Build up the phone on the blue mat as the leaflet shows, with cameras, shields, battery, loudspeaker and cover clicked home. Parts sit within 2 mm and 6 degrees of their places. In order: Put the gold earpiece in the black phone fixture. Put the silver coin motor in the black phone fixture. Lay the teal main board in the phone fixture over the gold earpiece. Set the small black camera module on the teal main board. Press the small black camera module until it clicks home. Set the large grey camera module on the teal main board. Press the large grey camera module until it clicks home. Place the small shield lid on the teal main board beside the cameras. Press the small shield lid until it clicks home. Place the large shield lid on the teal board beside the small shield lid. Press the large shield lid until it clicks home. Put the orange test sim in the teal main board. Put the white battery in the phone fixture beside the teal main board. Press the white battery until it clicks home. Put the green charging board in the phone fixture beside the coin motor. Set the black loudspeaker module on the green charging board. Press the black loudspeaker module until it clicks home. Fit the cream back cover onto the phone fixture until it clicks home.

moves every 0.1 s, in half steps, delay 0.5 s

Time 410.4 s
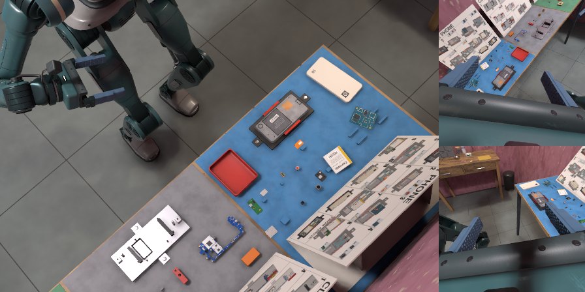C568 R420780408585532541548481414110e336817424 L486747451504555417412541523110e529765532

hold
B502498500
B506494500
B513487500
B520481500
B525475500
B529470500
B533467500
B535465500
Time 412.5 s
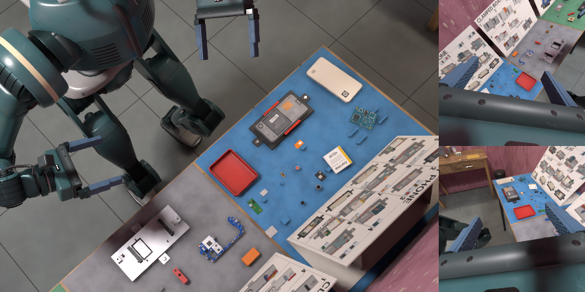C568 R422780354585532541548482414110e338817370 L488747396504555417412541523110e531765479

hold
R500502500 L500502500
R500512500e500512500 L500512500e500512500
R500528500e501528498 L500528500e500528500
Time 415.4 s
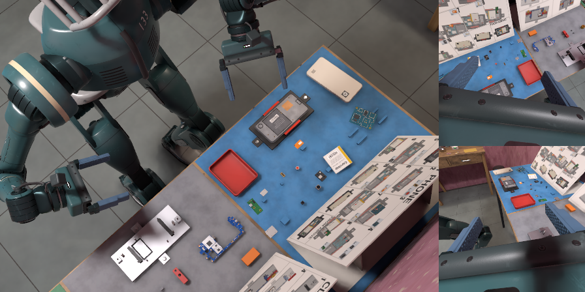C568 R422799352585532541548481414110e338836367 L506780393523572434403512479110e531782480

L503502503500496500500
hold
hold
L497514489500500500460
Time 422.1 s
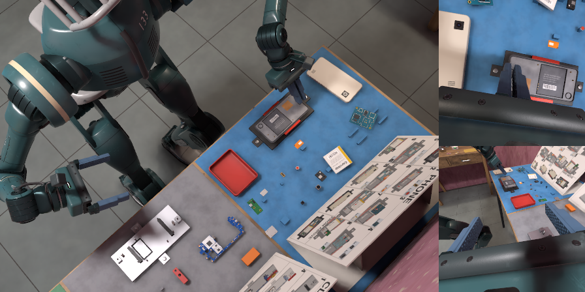C568 R422799352585532541548481414110e338836367 L534840419538584461427501431005e520787515

hold
L500504500
hold
L500504500
hold
L500502500
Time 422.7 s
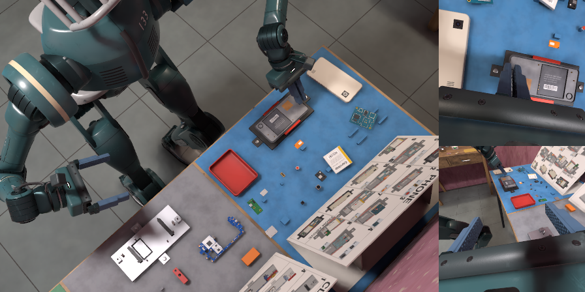C568 R422799352585532541548481414110e338836367 L534841419537584461427500431005e520787515

L500502500
L500504500
hold
L499502497
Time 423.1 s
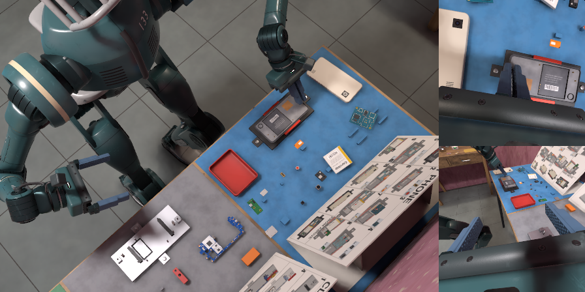C568 R422799352585532541548481414110e338836367 L535841419537584461427500431005e520787515

L498502499
L500502500
hold
hold
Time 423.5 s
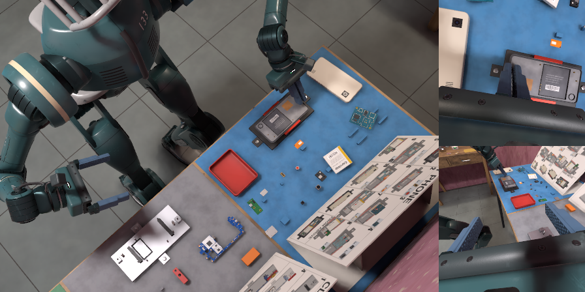C568 R422799352585532541548481414110e338836367 L535842419537584461427500431005e520787515

hold
L500500500500500500505
hold
hold
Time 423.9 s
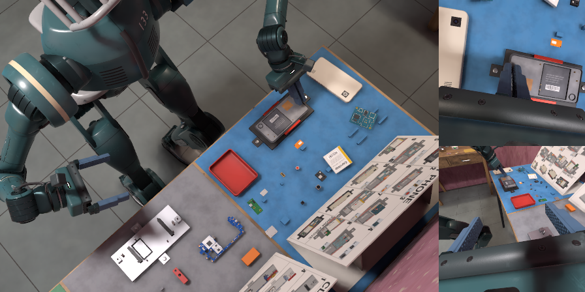C568 R422799352585532541548481414110e338836367 L534842419537584461428500431005e520787515

hold
L500498500
L500494500
L500488500
L500486500
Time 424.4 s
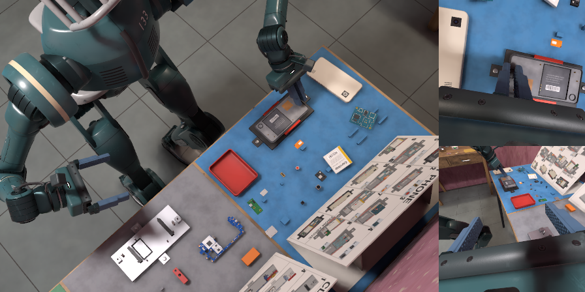C568 R422799352585532541548481414110e338836367 L534842419537584461427500431009e520788515

L500490500
L500496500
L500498500
hold
hold
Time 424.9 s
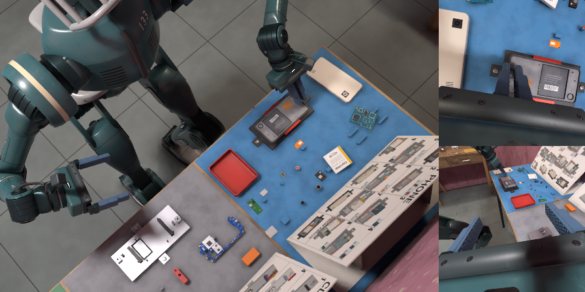C568 R422799352585532541548481414110e338836367 L534841419537584461427500431009e520787515

L499494489500500500517
L498488474
L497488446e524518445
L494494422
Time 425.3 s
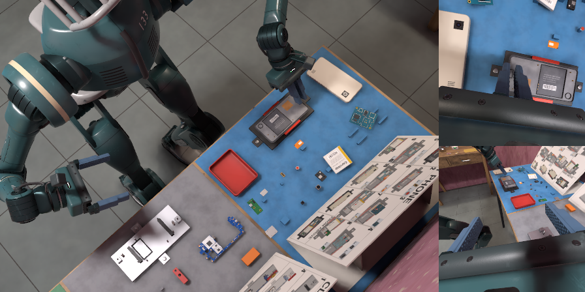C568 R422799352585532541548481414110e338836367 L534840419537584461427500431009e520787515

L494498410
L495500408
L493500405
L493500405
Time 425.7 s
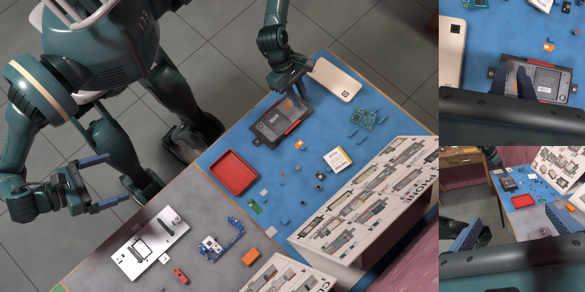C568 R422799352585532541548481414110e338836367 L534838415537584461428500431023e521788513

L493500405
L494500410
L495502425
L496506442500498500500
